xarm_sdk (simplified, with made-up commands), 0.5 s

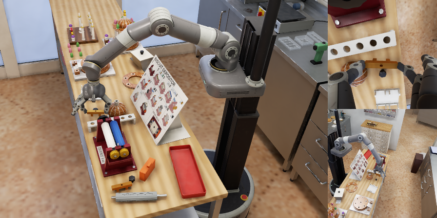R 718 24 76, 3 0 -100, 100 -7 3, 84, tips 0 -58 176, 30 108 169, 0 49 178, -30 108 169. Base. Camera 625 1538 1333, -14 -76 -64, -99 13 5
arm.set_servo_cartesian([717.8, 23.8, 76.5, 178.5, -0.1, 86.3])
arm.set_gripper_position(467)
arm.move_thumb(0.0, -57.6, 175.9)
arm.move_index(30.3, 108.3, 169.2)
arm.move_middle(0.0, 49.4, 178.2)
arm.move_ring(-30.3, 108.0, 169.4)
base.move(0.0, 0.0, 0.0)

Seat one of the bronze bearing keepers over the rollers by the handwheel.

arm.set_servo_cartesian([686.8, 94.0, 162.3, 178.9, 0.2, 93.2])
arm.set_gripper_position(385)
arm.move_thumb(0.0, -38.3, 174.1)
arm.move_index(30.3, 97.1, 175.2)
arm.move_middle(0.0, 20.4, 172.2)
arm.move_ring(-30.3, 98.4, 175.2)
